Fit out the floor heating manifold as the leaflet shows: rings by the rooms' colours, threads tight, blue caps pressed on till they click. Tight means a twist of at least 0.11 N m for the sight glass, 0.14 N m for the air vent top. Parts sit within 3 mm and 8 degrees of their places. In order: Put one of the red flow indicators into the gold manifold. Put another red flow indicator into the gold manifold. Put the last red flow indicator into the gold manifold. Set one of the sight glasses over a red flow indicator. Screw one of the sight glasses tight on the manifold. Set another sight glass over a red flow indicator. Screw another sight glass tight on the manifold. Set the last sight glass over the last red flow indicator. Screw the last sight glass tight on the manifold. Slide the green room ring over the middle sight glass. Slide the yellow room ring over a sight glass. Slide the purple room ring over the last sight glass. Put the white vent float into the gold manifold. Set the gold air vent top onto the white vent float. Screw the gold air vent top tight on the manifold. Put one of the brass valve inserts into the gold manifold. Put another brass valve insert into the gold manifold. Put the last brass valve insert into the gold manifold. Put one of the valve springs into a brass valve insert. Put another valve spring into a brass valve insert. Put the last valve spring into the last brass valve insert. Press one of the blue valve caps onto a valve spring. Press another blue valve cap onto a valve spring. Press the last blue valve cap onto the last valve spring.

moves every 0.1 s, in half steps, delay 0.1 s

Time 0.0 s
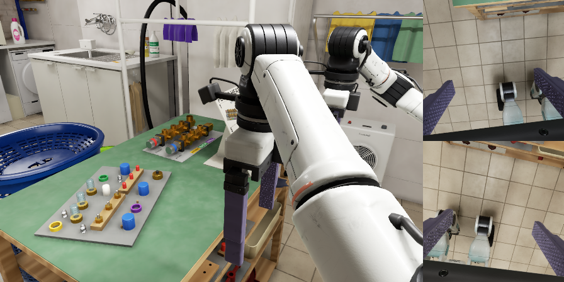C524 R566586411500600500547500588128e620553451 L513583343500600500547500588128e528549278

hold
R500496500 L500496500
R500488500e500488500 L500488500e500488500
R500476500e500476500 L500476500e500476500
R500466500e500466500 L500466500e500466500
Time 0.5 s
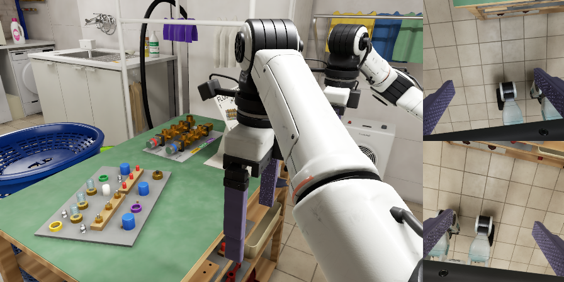C524 R566584411500600500547500588128e620551451 L513581344500600500547500588128e528548278

R500458500e500460500 L500458500e500460500
R500448500e499454497 L500448500e501454503
R500452500e499456497 L500454500e501456503
R500460500e500460500 L500460500e500460500
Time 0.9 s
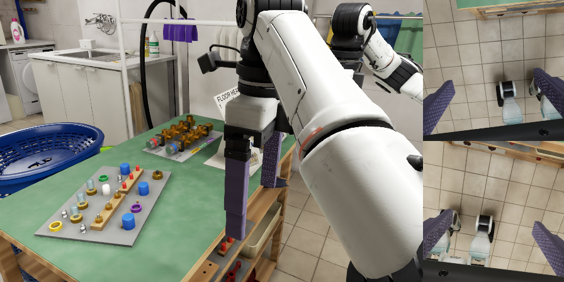C524 R566574411500600500547500588128e620542450 L512571343500600500547500588128e528539278

R500462500e500460500 L500462500e500460500
R500460500e500460500 L500460500e500460500
R500460500e500460500 L500458500e500460500
R500462500e500460500 L500462500e500460500
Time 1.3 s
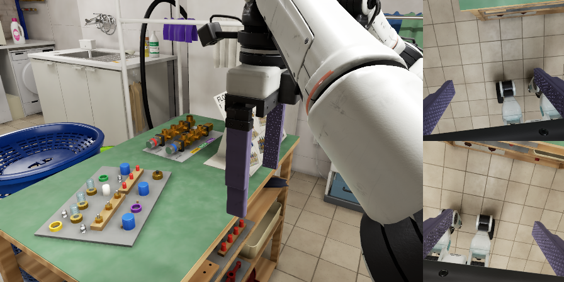C524 R566565411500600500547500588128e620533450 L513562343500600500547500588128e528530278

R500462500e500460500 L500462500e500460500
R500460500e500460500 L500460500e500460500
R500460500e500460500 L500458500e500460500
R500460500e500460500 L500460500e500460500
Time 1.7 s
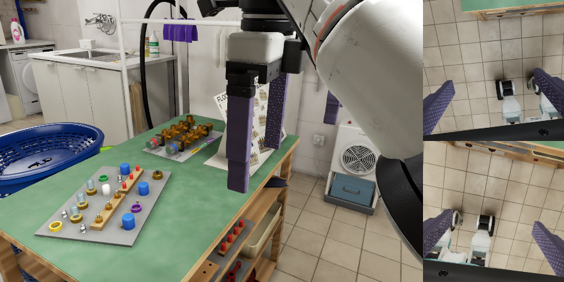C524 R566556411500600500547500588128e620524450 L513553343500600500547500588128e528521278

R500462500e500462500 L500464500e500462500
R500464500e500462500 L500464500e500464500
R500464500e500464500 L500464500e500464500
R500464500e500464500 L500464500e500464500
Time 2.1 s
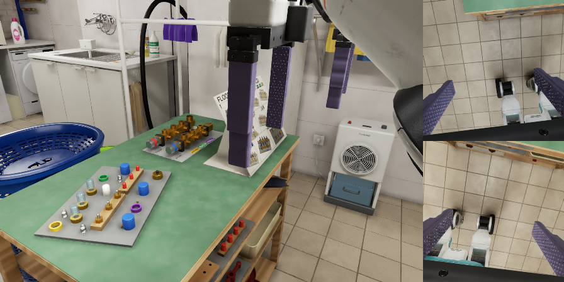C524 R566548411500600500547500588128e620516450 L513544343500600500547500588128e528512278

R500466500e499466502 L500466500e500464500
R500472500e501466503 L500472500e497466497
R500482500e503474503 L500482500e497476497
Le499490497
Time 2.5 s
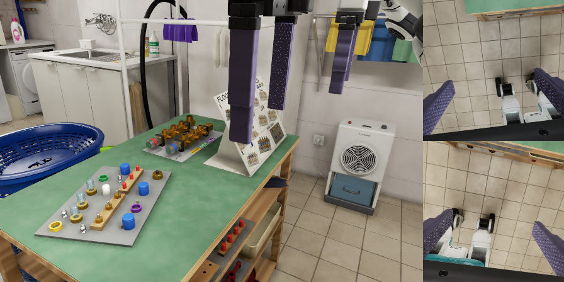C524 R566541411500600500547500588128e620508451 L513537343500600500547500588128e528504278

hold
hold
hold
hold
B500500499
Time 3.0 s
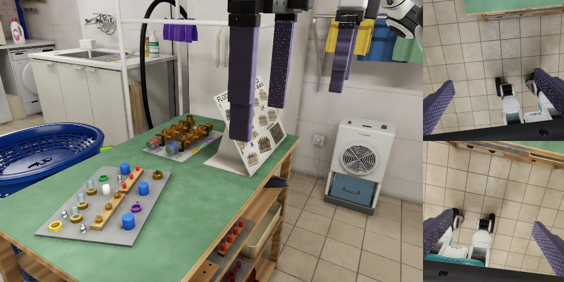C524 R566541411500600500547500588128e620507451 L513537343500600500547500588128e528503278

B500500494
B500500486
B500500476
L501500503 B500500467
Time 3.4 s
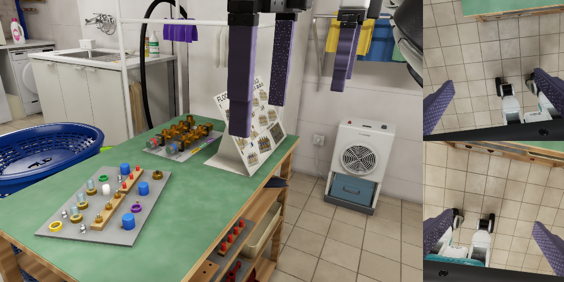C524 R568541413500600500550500587128e623507451 L513537347500600500550500587128e527503280

R501500503 B500500459
B500500451
R502500501 B500500443
L501500503 B500500437
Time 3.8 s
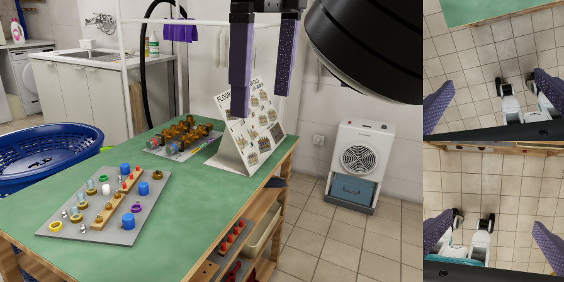C524 R581541422500600500561500579128e638507452 L517537364500600500561500579128e522503294

B500500431
B500500427
R502500501 B500500424
B500500422
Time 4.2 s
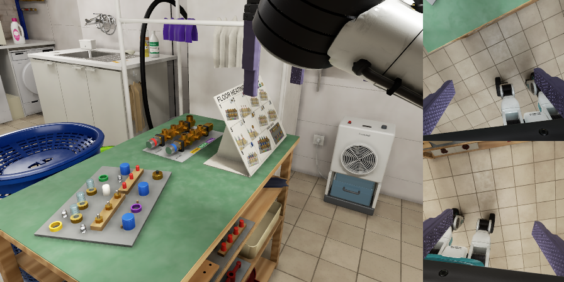C524 R603541432500600500577500564128e664507450 L528537390500600500577500564128e517503320

B500500421
B500500421
B500500423
B500500425
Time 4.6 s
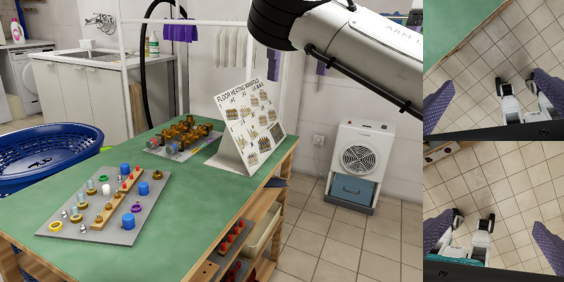C524 R629541438500600500590500544128e693507440 L546537415500600500590500544128e519503350

B500500429
B500500434
B500500439
B500500445
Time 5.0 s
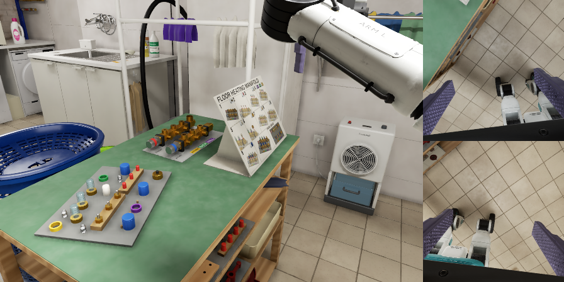C524 R653541437500600500597500523128e717507425 L567537433500600500597500523128e527503375

B500500453
R498498499 B500500462
L498500499 B500500470
R497500501 B500500479
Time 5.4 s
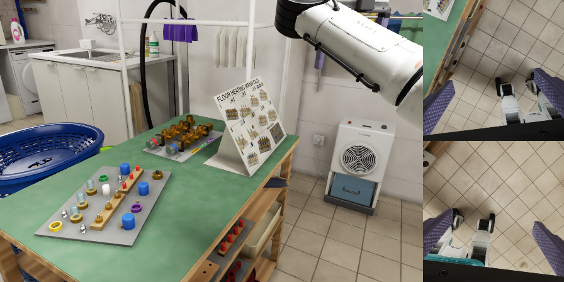C524 R668541434500600500600500510128e730507412 L582537442500600500600500510128e535503392

L498500499 B500500489
R497500501 L496500499 B502500497
B508500500
B517500500
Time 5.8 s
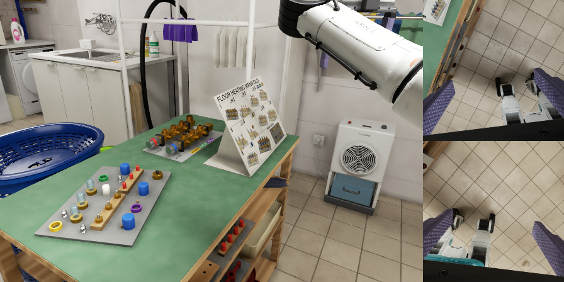C524 R670540434500600500600500507128e733507409 L585537443500600500600500507128e537503396

B526500500
B535500499
B543500499
B550500499
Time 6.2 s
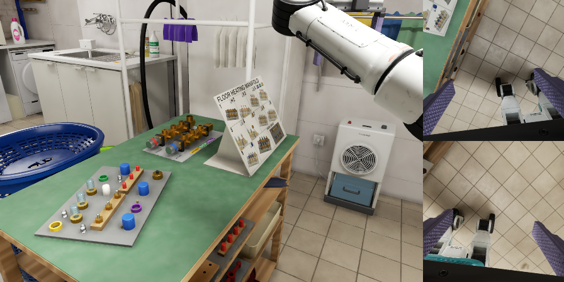C524 R670540447500600500600500507128e732507420 L584537456500600500600500507128e536503406

B556500499
B561500499
B564500500
B566500500
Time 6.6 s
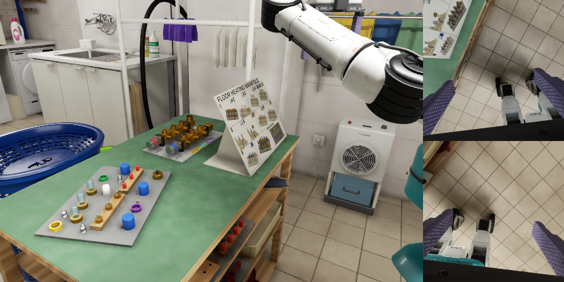C524 R668540472500600500600500507128e731507444 L583537482500600500600500506128e535503431

B567500499
B567500499
B566500499
B563500499
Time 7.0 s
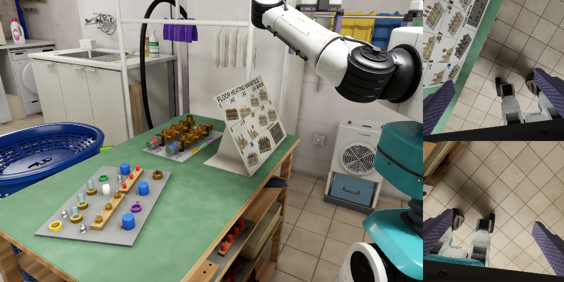C524 R666541502500600500600500506128e729507473 L581537512500600500600500506128e533503461

B558500499
B552500499
L501498498 B546500499
B539500500
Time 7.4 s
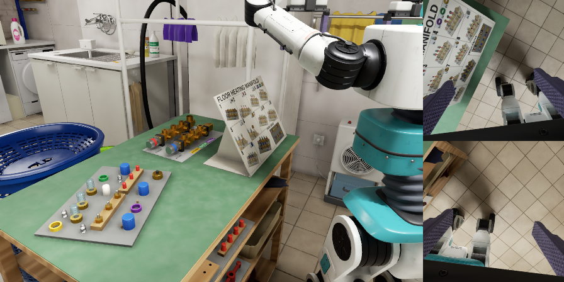C524 R665541527500600500600500506128e728507499 L580537538500600500600500506128e532503488

B531500500
B522500500
B513500500
hold
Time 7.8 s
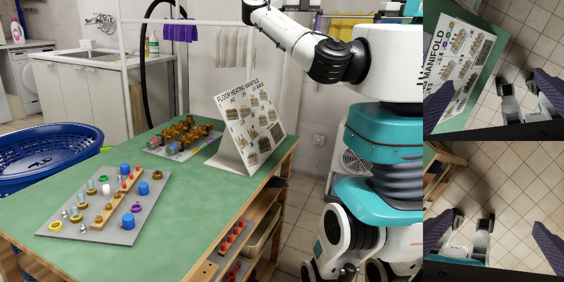C524 R664541540500600500600500506128e727507514 L579537550500600500600500506128e531503502

B500500504
B499500512
B500500520
B501500527
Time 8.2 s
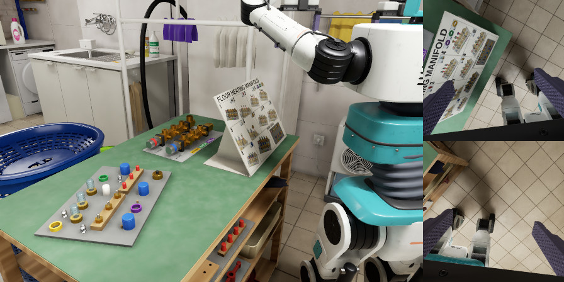C524 R662540540500600500600500508128e725507516 L576537549500600500600500508128e530503501

L498500499 B501500533
R498500499 L498500499 B500500540
B500500547
L498500499 B500500553
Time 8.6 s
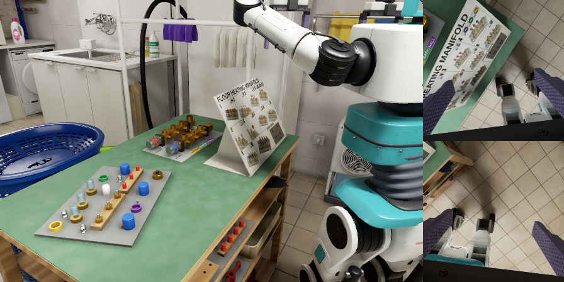C524 R650541543500600500598500519128e717507525 L564537542500600500598500519128e523503491

B500500558
B500500563
B500500567
R498500499 L499500497 B500500571
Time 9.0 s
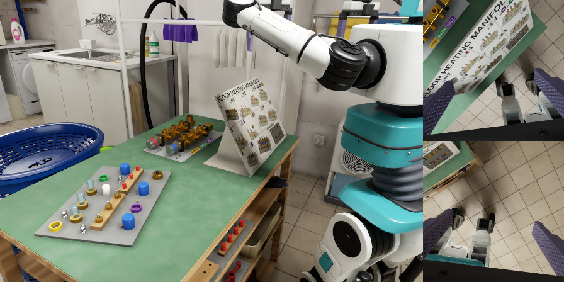C524 R629541545500600500593500537128e699507539 L545537528500600500593500537128e515503471

B500500575
B500500578
B500500579
B500500581
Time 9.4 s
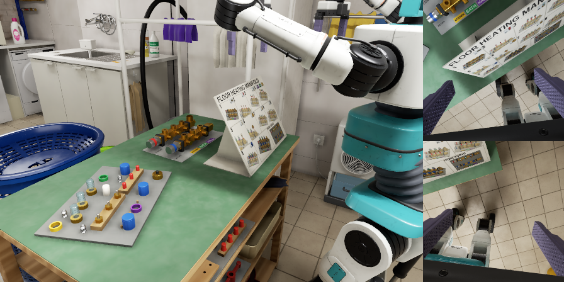C524 R603541541500600500582500558128e673507552 L525537505500600500582500558128e510503443

B500500582
B500500582
B500500581
B500500579
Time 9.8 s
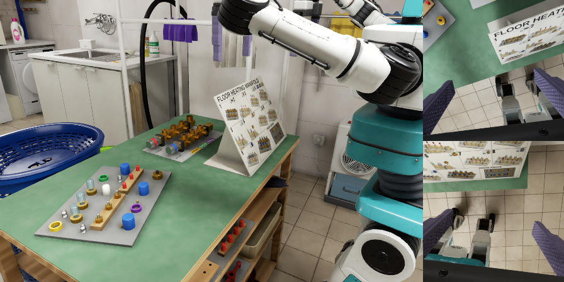C524 R577541531500600500564500577128e643507558 L511537476500600500564500576128e512503412

B500500577
B500500575
B500500572
B500500569
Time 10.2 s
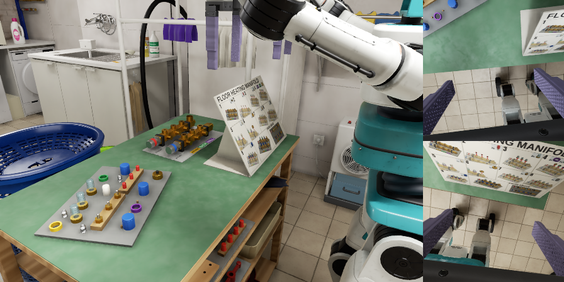C524 R556541515500600500544500590128e613507557 L505537446500600500545500590128e521503384

B500500564
B500500559
L499500502 B500500553
B500500547
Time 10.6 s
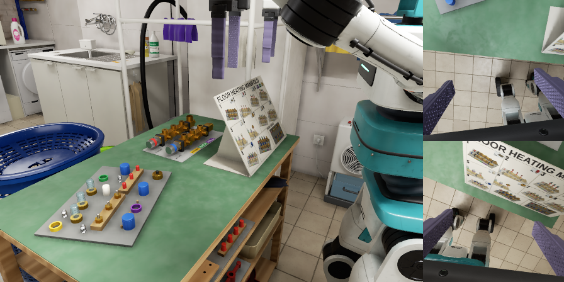C524 R542541499500600500526500596128e589507551 L505537421500600500526500596128e533503363

R501500503 B500500541
B500500535
B500500528
B500500520
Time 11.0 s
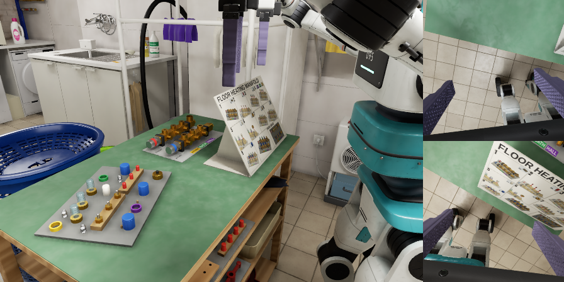C524 R535541488500600500514500599128e574507545 L508537406500600500515500599128e543503351

L499500502 B500500513
R501500503
L501500503
hold
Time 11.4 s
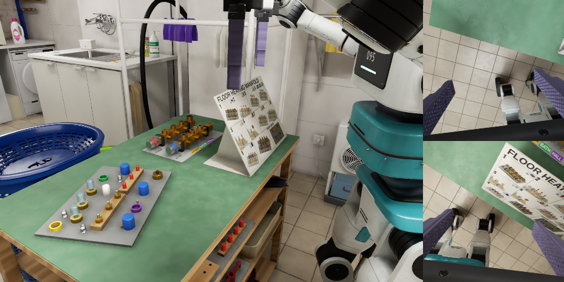C524 R534541485500600500511500599128e569507542 L509537403500600500511500599128e547503347

hold
hold
hold
B500500505
B500500513
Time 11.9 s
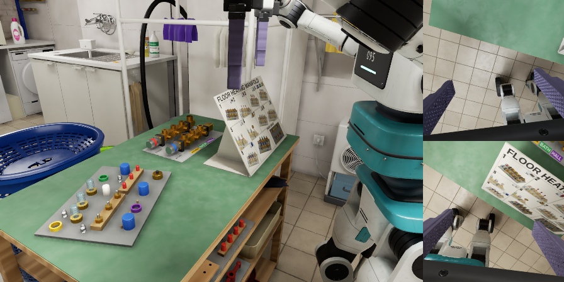C524 R534541485500600500511500599128e570507542 L509537403500600500511500599128e547503347

B500500516
B500500510
B502500508
B506500517
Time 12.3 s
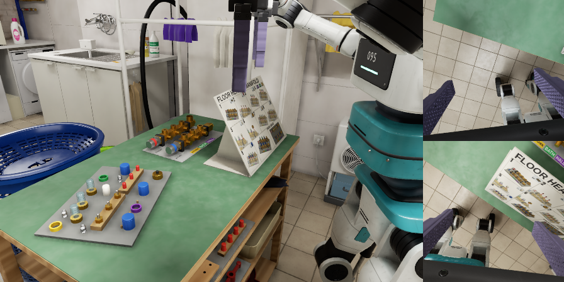C524 R532540481500600500508500600128e566507540 L510537398500600500508500600128e550503344

B511500530
L498502495 B515501542
R497500497 B518501553
R499500497 B520501561
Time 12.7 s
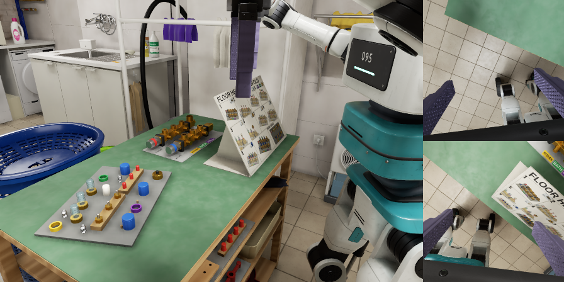C524 R522541471500600500497500600128e553507534 L509537386500600500497500600128e554503338

L501500498 B522501567
B524502572
B525502574
B525502574
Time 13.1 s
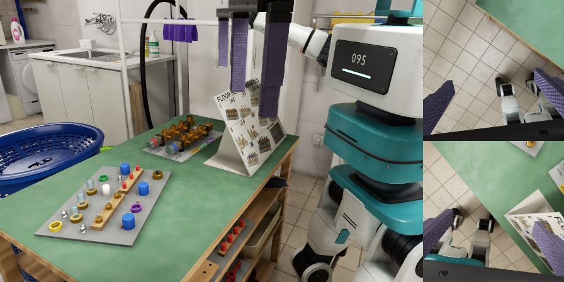C524 R507541447500600500476500597128e524507516 L512537361500600500476500597128e566503324

R501500498 B524501572
B523501567
B520501560
B517501552
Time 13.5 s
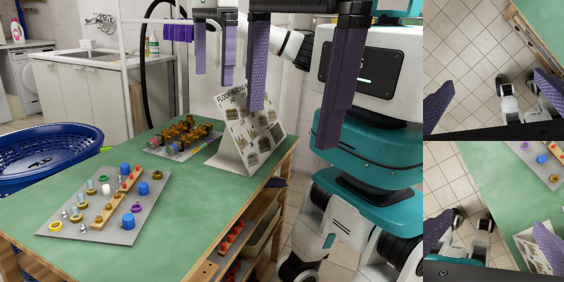C524 R497541419500600500456500590128e498507489 L520537336500600500456500590128e581503311

R501498503 B514501542
B510500530
L499500502 B506500518
R500500504 L499500504
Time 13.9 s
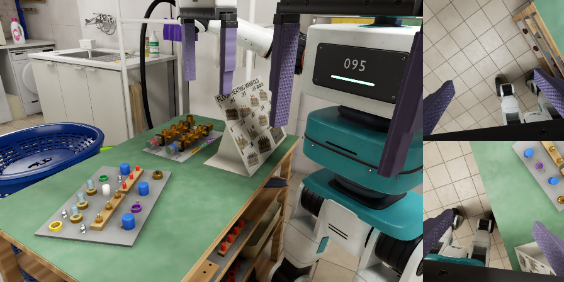C524 R494540403500600500446500584128e486507471 L527537324500600500446500584128e591503306

R500500504 L499500504
hold
hold
hold
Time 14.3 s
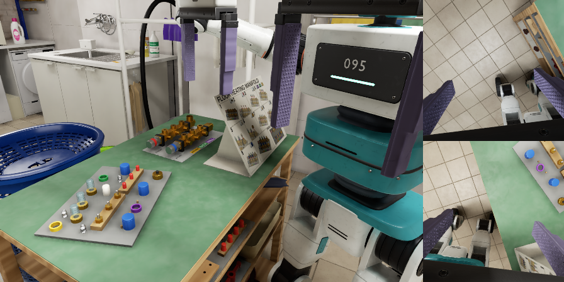C524 R494540404500600500445500584128e485507470 L527537324500600500445500584128e592503306

R485516507499508504460e500498522
R468532518495518507460e502496546
R456542526494526511460e505496560
R448552530493530512500e508496563
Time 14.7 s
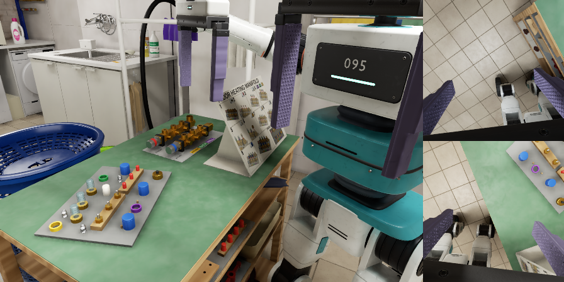C524 R489545406496600498453500588128e485506475 L527537324500600500445500584128e592503306

R444556530494530515500e509502561
R443556532494530515460e504514551
R445554533494532515460
R445556533496532516460
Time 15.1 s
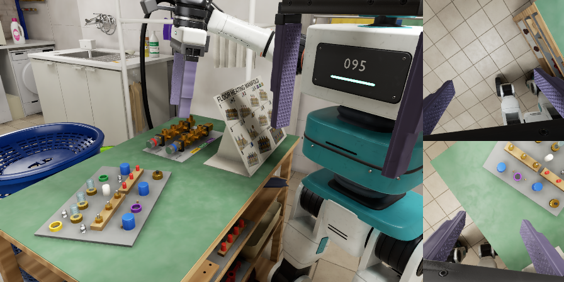C524 R477558413484599496476500597088e487507488 L527537324500600500445500584128e592503306

R443558532499532515460
R443558532499532515460
R444558534500532517470
R445558537500530517500
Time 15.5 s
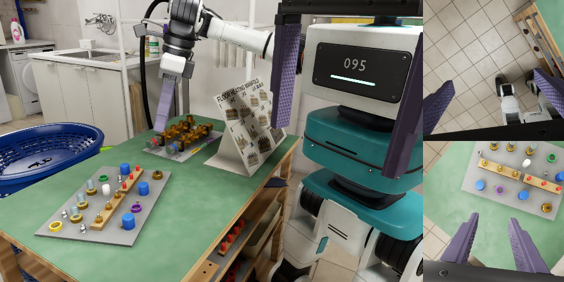C524 R464571420473596500500500600048e486514494 L527537324500600500445500584128e592503306

R444560534501530515500
R447562533503530514500
R460556527502524511500e497516497
R474544518501516509500e498510499
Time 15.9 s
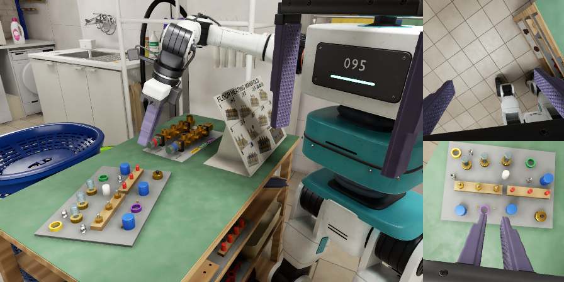C524 R453584428464593509523499597022e486519497 L527537324500600500445500584128e592503306

R488524508
R497508501
hold
hold
R493510519500498496500
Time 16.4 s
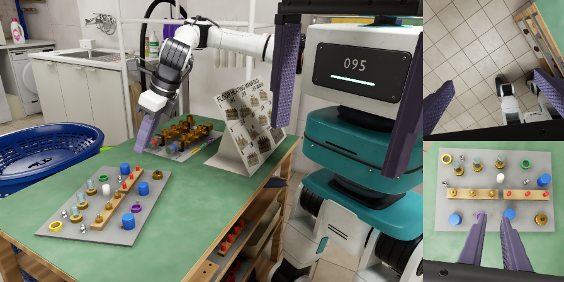C524 R450589430461592511528500596022e486521497 L527537324500600500445500584128e592503306

R485524539497498490500
R477536560496496483500
R472544573494494481500
R469550580495492479500
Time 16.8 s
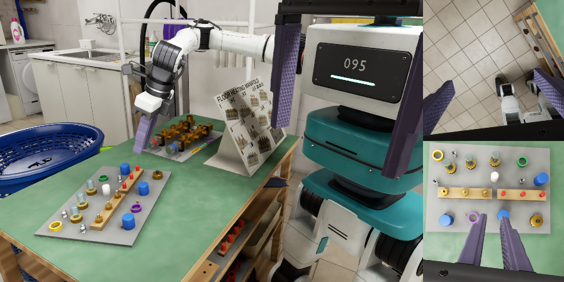C524 R447593438468594509526500597022e488524504 L527537324500600500445500584128e592503306

R469552582495492479500
R469552582495494479500
R469552580496494477500
R470552579495494479500
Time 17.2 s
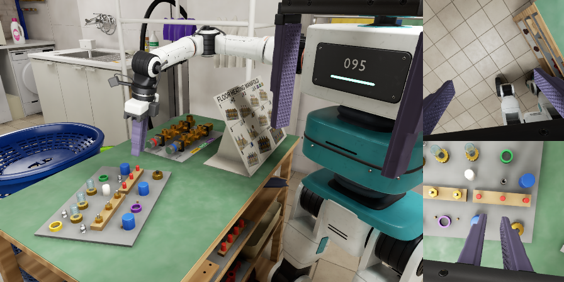C524 R441605456484599503521500598022e494529515 L527537324500600500445500584128e592503306

R474554574496494481500
R481550557499494487500
R486540537499496491500
R493522519
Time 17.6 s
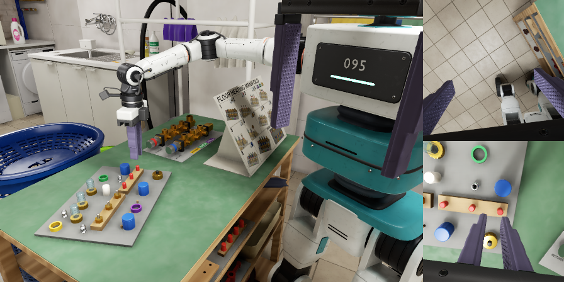C524 R435617471498600500516501599022e495533516 L527537324500600500445500584128e592503306

hold
R500500500502500501500
hold
hold
